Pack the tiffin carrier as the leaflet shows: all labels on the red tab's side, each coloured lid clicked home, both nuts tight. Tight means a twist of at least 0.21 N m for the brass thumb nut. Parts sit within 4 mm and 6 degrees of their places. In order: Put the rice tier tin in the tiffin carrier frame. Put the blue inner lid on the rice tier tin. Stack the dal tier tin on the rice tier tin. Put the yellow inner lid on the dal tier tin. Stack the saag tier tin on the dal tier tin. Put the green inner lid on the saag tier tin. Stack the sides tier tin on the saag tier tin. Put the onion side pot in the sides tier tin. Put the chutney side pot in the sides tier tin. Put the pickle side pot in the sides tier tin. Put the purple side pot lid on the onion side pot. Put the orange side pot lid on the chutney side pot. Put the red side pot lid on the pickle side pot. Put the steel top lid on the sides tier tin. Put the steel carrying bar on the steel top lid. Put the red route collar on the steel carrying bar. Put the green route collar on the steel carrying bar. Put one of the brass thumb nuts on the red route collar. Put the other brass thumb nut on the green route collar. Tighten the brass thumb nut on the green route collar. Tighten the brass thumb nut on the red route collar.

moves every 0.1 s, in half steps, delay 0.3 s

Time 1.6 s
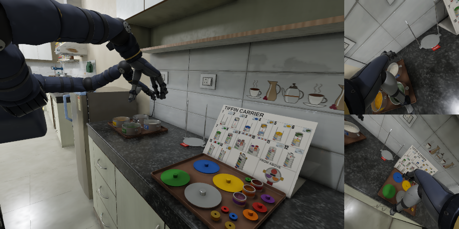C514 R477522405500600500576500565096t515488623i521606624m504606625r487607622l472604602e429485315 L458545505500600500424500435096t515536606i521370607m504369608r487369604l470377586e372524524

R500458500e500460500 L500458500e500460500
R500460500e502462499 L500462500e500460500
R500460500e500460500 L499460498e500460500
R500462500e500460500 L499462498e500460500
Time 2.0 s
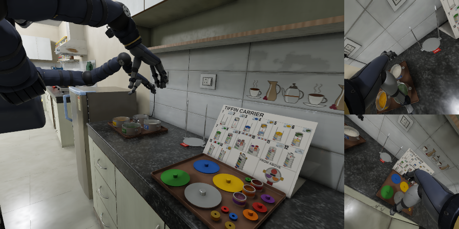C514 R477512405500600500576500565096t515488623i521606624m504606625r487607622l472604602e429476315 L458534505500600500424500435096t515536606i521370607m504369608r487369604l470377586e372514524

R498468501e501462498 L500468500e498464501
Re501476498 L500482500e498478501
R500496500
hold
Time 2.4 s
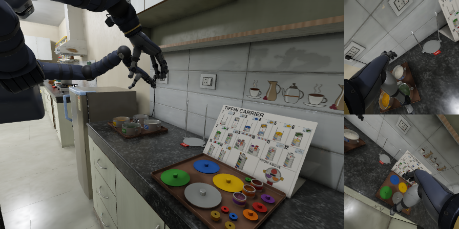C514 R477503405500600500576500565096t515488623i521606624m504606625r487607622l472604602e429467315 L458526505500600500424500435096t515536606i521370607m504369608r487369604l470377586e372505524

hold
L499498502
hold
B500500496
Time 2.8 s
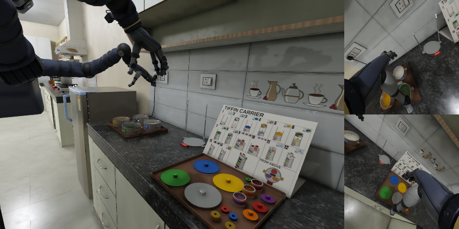C514 R477501405500600500576500565096t515488623i521606624m504606625r487607622l472604602e429464315 L458524505500600500424500435096t515536606i521370607m504369608r487369604l470377586e372503524

B500500488
B500500476
L503500495 B500500465
R501500496 B500500456
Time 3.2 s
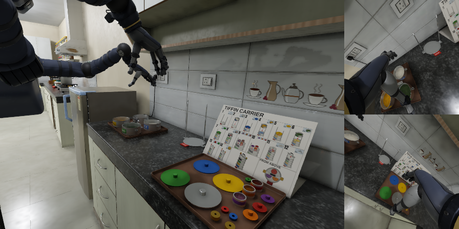C514 R477501405500600500576500565096t515488623i521606624m504606625r487607622l472604602e429464315 L458524505500600500424500435096t515536606i521370607m504369608r487369604l470377586e372503524

R498500494 B500500448
L499498498 B500500440
B500500432
R499500498 L499498498 B500500427
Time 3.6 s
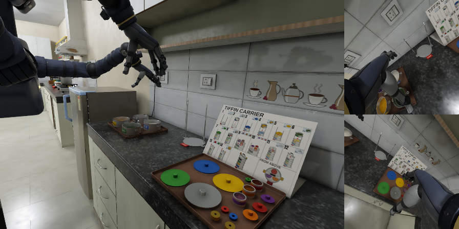C514 R476501392500600500582500558096t515488623i521606624m504606625r487607622l472604602e419464307 L467524493500600500418500442096t515536606i521370607m504369608r487369604l470377586e383503521

B500500423
B500500420
B500500419
R498498501 B500500419
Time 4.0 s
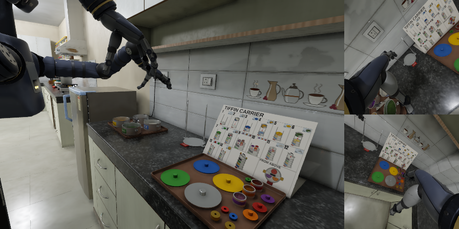C514 R470501366500600500591500541096t515488623i521606624m504606625r487607622l472604602e398465293 L481524467500600500409500459096t515536606i521370607m504369608r487369604l470377586e403503510

B500500420
B500500423
B500500428
B500500433
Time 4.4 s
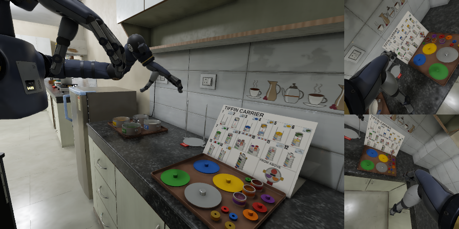C514 R456502335500600500598500518096t515488623i521606624m504606625r487607622l472604602e368465282 L490524431500600500402500482096t515536606i521370607m504369608r487369604l470377586e425503492

B500500440
B500500448
R501500504 B500500457
L501500504 B500500467
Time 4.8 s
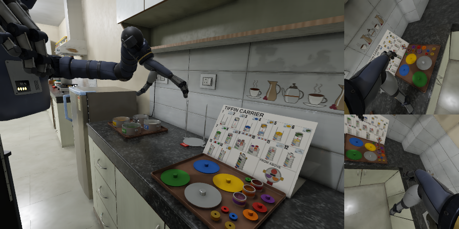C514 R437501312500600500600500496096t515488623i521606624m504606625r487607622l472604602e340465279 L491524398500600500400500504096t515536606i521370607m504369608r487369604l470377586e441503471

B500500477
L501500504 B500500488
R503498503 L502500506 B503500496
B513500500
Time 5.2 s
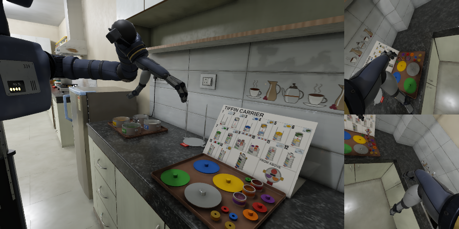C514 R423501300500600500599500483096t515488623i521606624m504606625r487607622l472604602e323465280 L488524378500600500401500517096t515536606i521370607m504369608r487369604l470377586e448503457

B527500501
B541500501
L513508496 B552500501
B559500501
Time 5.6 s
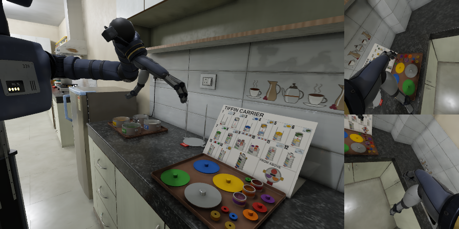C514 R422501298501600500598499481096t515488623i521606624m504606625r487607622l472604602e322464280 L489523375500600500402500519096t515536606i521370607m504369608r487369604l470377586e452503455

B561500501
B560500500
B556500500
B548500500
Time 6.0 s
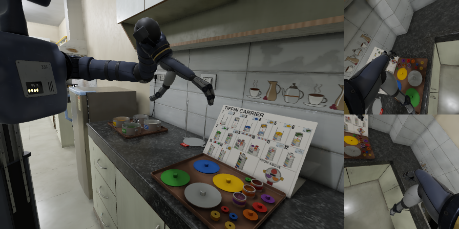C514 R444501294500600500598500481096t515488623i521606624m504606625r487607622l472604602e343464276 L510524371500600500402500519096t515536606i521370607m504369608r487369604l470377586e472503451

B536500500
B522500500
B508500502
B501500509
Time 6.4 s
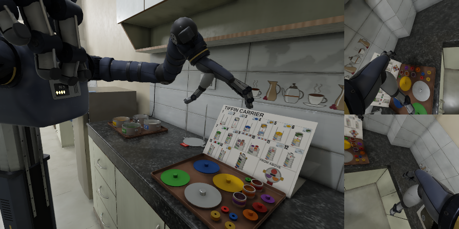C514 R468501289500600500598500481096t515488623i521606624m504606625r487607622l472604602e366464272 L534524366500600500402500519096t515536606i521370607m504369608r487369604l470377586e495503446

B499500521
R499498504 L499498504 B499500534
B499500547
B500500557
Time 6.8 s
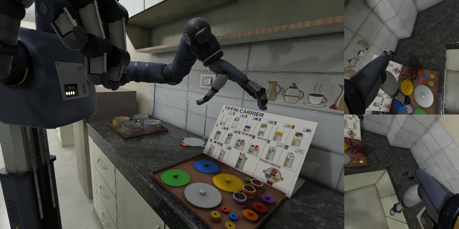C514 R474501289500600500598500482096t515488623i521606624m504606625r487607622l472604602e373464270 L539524366500600500402500518096t515536606i521370607m504369608r487369604l470377586e500503446

R503500503 L502502506 B500500566
B500500571
R497498503 B500500576
B500500577
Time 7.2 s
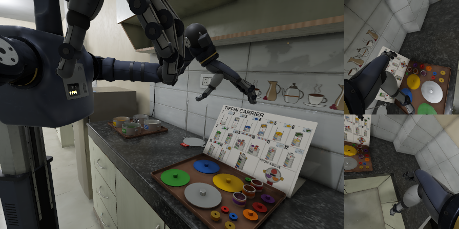C514 R487502301500600500600500495096t515488623i521606624m504606625r487607622l472604602e389464269 L542524386500600500400500505096t515536606i521370607m504369608r487369604l470377586e493503460

B500500577
B500500573
B500500567
B500500559
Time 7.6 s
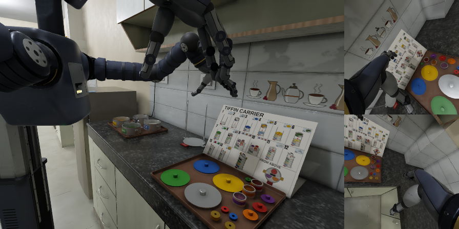C514 R506501325500600500599500517096t515488623i521606624m504606625r487607622l472604602e418464273 L541524420500600500401500483096t515536606i521370607m504369608r487369604l470377586e477503482

B500500550
R497500497 B500500539
R499500496 L501500498 B500500526
L501500496 B500500513
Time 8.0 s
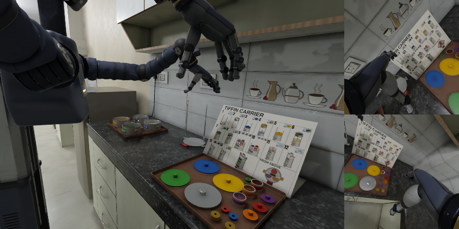C514 R519501350500600500593500536096t515488623i521606624m504606625r487607622l472604602e443464281 L534524450500600500407500464096t515536606i521370607m504369608r487369604l470377586e459503497

R499500496 L502498493
L501498496
hold
hold
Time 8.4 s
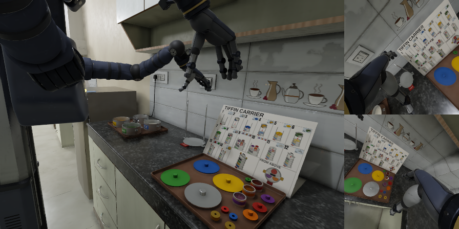C514 R523501361500600500590500544096t515488623i521606624m504606625r487607622l472604602e453464286 L529524462500600500410500456096t515536606i521370607m504369608r487369604l470377586e450503503

hold
L492508515500498500500
L481518528
L468530550500496500500
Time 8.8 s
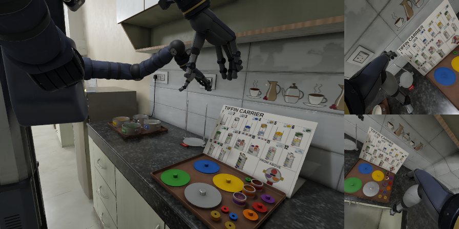C514 R522501360500600500590500544096t515488623i521606624m504606625r487607622l472604602e453464286 L529524462500600500410500456096t515536606i521370607m504369608r487369604l470377586e451503502

L459540568499496498500
L451550583499496498500
L448552587500496500500
L447552586500496500500e426528560
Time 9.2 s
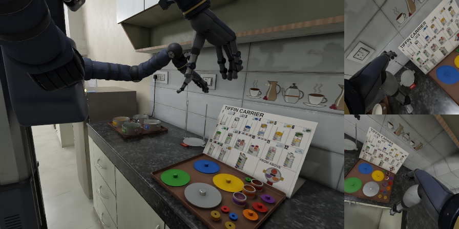C514 R523502360500600500590500544096t515488623i521606624m504606625r487607622l472604602e453464285 L526527467500600500411500455096t515536606i521370607m504369608r487369604l470377586e447506508

L449552583502496499500e421520558
L449554585
L447552586500496500500
L448552587500496500500
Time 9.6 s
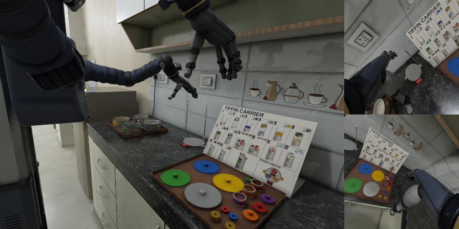C514 R522501361500600500590500544096t515488623i521606624m504606625r487607622l472604602e453464285 L515538485501600500412501452096t515536606i521370607m504369608r487369604l470377586e432514521

L448552587500496500500
L447554586500496500500
L447552584
L449552585502496499500e416498519
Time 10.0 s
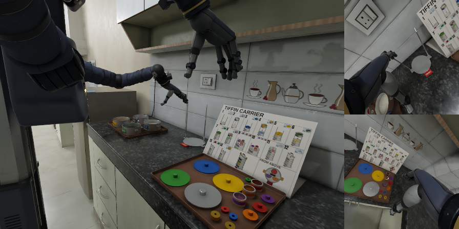C514 R522501361500600500590500544096t515488623i521606624m504606625r487607622l472604602e453464285 L504549504502600501414502450096t515536606i521370607m504369608r487369604l470377586e414519531

L448552587
L447552586500496500500
L447554586499496498500
L449552585499496498500
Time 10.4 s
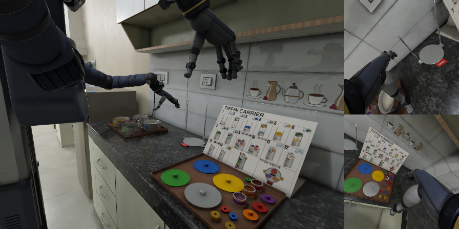C514 R522501361500600500590500544096t515488623i521606624m504606625r487607622l472604602e453464285 L493561522502600501415502448096t515536606i521370607m504369608r487369604l470377586e395520537

L447552586500496500500
L447552586502496499500
L449552585502496499500
L452550580501496498500
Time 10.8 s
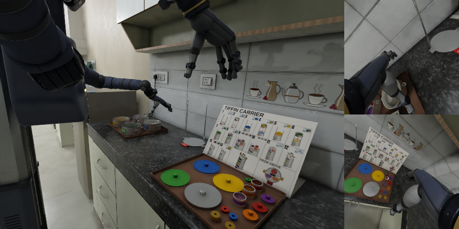C514 R522501361500600500590500544096t515488623i521606624m504606625r487607622l472604602e453464285 L482572540502600501416503445096t515536606i521370607m504369608r487369604l470377586e380519538

L456546573501496498500
L466532555500496500500
L479520535500496500500
L490510515
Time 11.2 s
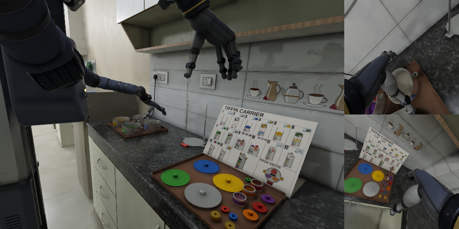C514 R522501361500600500590500544096t515488623i521606624m504606625r487607622l472604602e453464285 L472583558503600502418504443096t515536606i521370607m504369608r487369604l470377586e371518538

L497504505
L499500502
hold
hold
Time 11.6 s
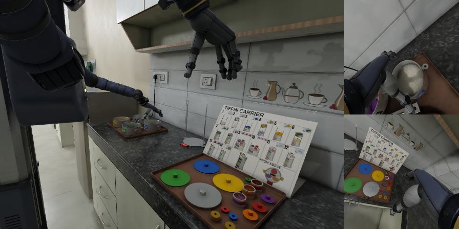C514 R522501361500600500590500544096t515488623i521606624m504606625r487607622l472604602e453464285 L466589567503600502419504441096t515536606i521370607m504369608r487369604l470377586e369518537

hold
L499508498
L499520498e504500501
L499532498
L500534500
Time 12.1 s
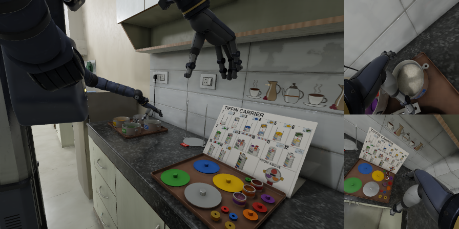C514 R522501361500600500590500544096t515488623i521606624m504606625r487607622l472604602e453464285 L466589567503600502419504441096t515536606i521370607m504369608r487369604l470377586e369518537

L499530498
L500518500
L500508500
L499504498
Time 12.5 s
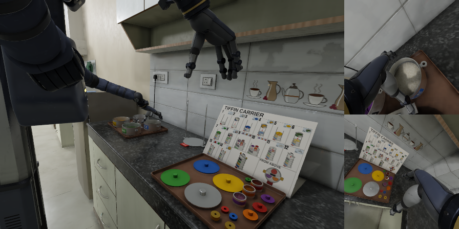C514 R522501361500600500590500544096t515488623i521606624m504606625r487607622l472604602e453464285 L466594567503600502419504441096t515536606i521370607m504369608r487369604l470377586e370519537

hold
L500500500
hold
hold
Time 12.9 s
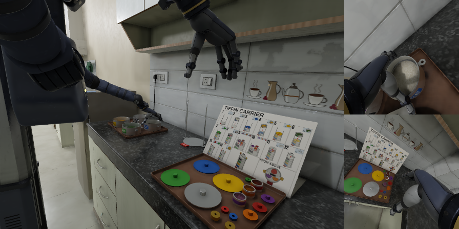C514 R522501361500600500590500544096t515488623i521606624m504606625r487607622l472604602e453464285 L466597567503600502419504441096t515536606i521370607m504369608r487369604l470377586e371521537

L500502500t500496504i500505504m500504504r500505504l502505505
Lt500489509i500513510m500512510r500512510l502512511
Lt500492508i500512510m500513510r500512510l502512511
Lt500502498i500512509m500513509r500512509l500510508
Lt500499500i500503501m500502500r500505503l499497498
Lt500489505i500507502m500503499
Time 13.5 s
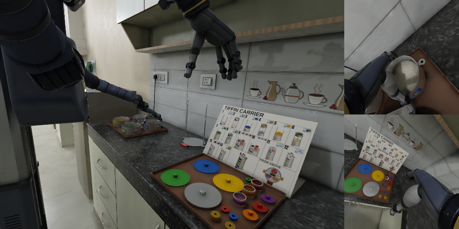C514 R522501360500600500590500544096t515488623i521606624m504606625r487607622l472604602e453464285 L466597567503600502419504441096t515534609i521376612m504374613r487374609l472385594e371521537

Lt500477512i499510503m500503499
Lt500481509m500505501
Lt499486506i499516507m500512504r500504502l501501501
Lt499483507i499519508m500514505r500505502l501505504
